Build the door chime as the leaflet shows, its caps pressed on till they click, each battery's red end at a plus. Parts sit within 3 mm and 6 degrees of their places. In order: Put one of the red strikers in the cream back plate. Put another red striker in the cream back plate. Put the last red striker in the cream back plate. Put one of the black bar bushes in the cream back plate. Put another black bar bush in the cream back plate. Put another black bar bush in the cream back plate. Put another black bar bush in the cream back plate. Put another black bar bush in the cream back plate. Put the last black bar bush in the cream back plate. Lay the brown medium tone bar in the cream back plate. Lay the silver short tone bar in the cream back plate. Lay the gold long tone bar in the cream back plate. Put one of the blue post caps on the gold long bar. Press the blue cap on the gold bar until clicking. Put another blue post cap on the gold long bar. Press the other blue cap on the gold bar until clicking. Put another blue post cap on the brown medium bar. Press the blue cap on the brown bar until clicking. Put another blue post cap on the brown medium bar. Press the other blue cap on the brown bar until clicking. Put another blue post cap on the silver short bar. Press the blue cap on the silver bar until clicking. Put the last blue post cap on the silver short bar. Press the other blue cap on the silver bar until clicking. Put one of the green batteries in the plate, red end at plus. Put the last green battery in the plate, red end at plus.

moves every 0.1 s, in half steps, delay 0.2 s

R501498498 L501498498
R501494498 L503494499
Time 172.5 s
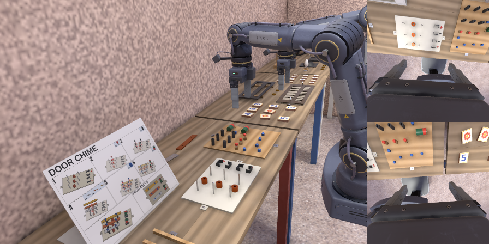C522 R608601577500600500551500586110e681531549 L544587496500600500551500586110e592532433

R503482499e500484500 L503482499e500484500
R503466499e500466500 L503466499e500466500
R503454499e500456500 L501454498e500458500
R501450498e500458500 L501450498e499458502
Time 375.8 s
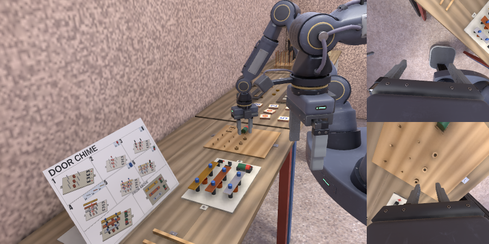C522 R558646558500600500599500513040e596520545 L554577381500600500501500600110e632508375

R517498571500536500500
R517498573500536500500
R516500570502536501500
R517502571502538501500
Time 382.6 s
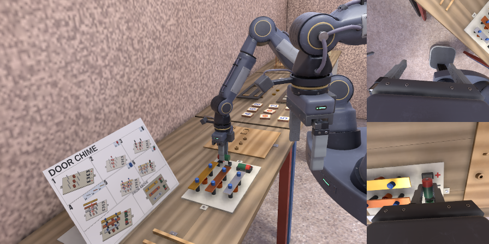C522 R528655518500600500552500585025e571532534 L554577381500600500501500600110e632508375

hold
R503498503
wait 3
R500510500
R500520500500498500500
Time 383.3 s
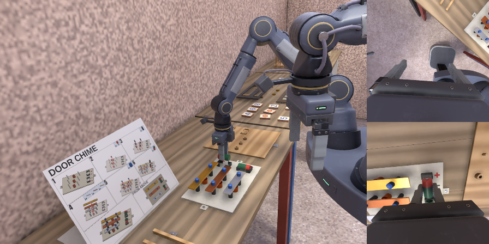C522 R529655518500600500552500585025e571532535 L554577381500600500501500600110e632508375

R500522500
R500518500
R502516501
R502516501
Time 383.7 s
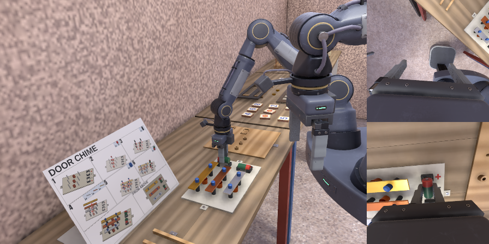C522 R528658518500600500552500586025e569535534 L554577381500600500501500600110e632508375

R502518501
R502520501
R502514501
hold
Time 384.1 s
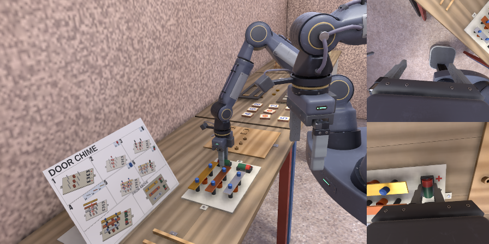C522 R528662518500600500552500586025e567537534 L554577381500600500501500600110e632508375

hold
R504506501
R504500501500500500511
hold
hold
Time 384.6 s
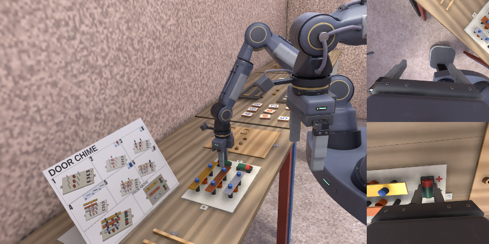C522 R528662518500600500552500586025e567537534 L554577381500600500501500600110e631508375

R503498499
R503494499
R502476501
R502454501
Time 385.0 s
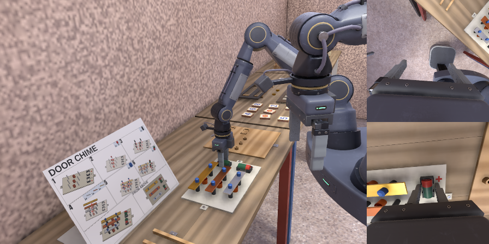C522 R528662518500600500552500586036e567537534 L554577381500600500501500600110e632508375

R503426499
R506408496
R514400492
R521404489e564454506
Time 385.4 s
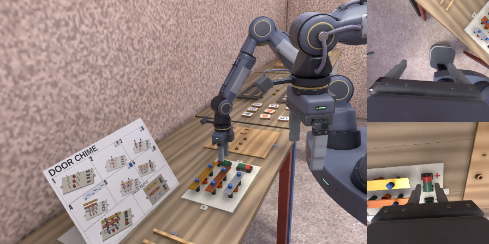C522 R528650518500600500552500586036e576528534 L554577381500600500501500600110e632508375

R521426489
R516448491
R508474495
hold
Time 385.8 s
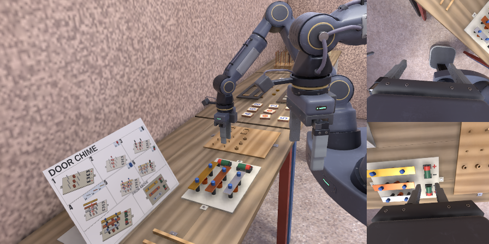C522 R532631516500600500552500586036e588519535 L554577381500600500501500600110e632508375

R502500501
hold
hold
hold
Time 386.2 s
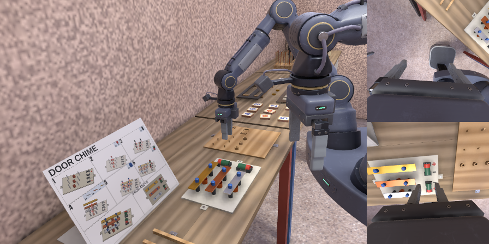C522 R533629515500600500552500586036e588519535 L554577381500600500501500600110e632508375

hold
hold
hold
hold
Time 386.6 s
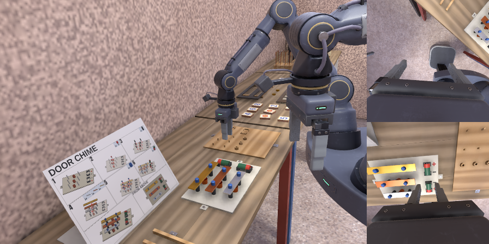C522 R533629515500600500552500586036e588519535 L554577381500600500501500600110e632508375

hold
